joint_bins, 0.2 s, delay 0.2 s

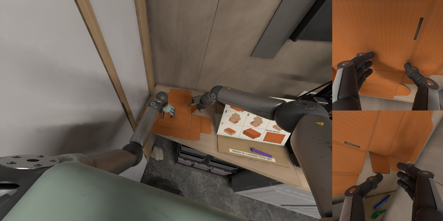R joints 83 15 -110 66 -39 -18 106, 749 -61 92, 55 14 -82, 68 49 54, 32, tips 0 -20 141, 23 30 147, 0 30 147, -23 30 147. L joints 25 -3 -1 75 -17 -84 -71, 663 155 24, 28 -8 -96, 2 100 -8, 75, tips 0 49 145, 23 -38 146, 0 -44 147, -23 -44 147. Torso joints 919. Base. Camera 122 15 717, 62 17 -76, 26 -97 0

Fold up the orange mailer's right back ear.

123 124 131 126 134 122 139 86 128 122 129 128 128 128 128 128 128 128 128 128 128 128 128 129 128 128 128 139 128 128 128 128 126 128 128 128 128 128 128 128 128 128 128 128
